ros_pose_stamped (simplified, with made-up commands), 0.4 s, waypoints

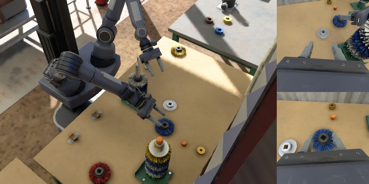R 629 -67 793, 80 19 -57, 23 -97 0, 55. L 468 139 860, 72 -31 -63, -39 -92 0, 55. Base. Camera 971 -731 1894, -37 52 -77, 81 59 0
right_pose: {position: {x: 0.6289, y: -0.0670, z: 0.7933}, orientation: {x: -0.880, y: -0.104, z: -0.461, w: 0.054}}
right_gripper: {position: 0.0552}
left_pose: {position: {x: 0.4680, y: 0.1387, z: 0.8597}, orientation: {x: 0.883, y: -0.180, z: 0.424, w: 0.087}}
left_gripper: {position: 0.0553}
base: {forward: 0.0000, left: 0.0000, turn_left: 0.000}

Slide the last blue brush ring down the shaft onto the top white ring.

right_pose: {position: {x: 0.6487, y: -0.0620, z: 0.7584}, orientation: {x: -0.880, y: -0.104, z: -0.460, w: 0.054}}
left_pose: {position: {x: 0.4686, y: 0.1386, z: 0.8600}, orientation: {x: 0.883, y: -0.180, z: 0.424, w: 0.086}}
base: {forward: 0.0001, left: 0.0000, turn_left: 0.000}
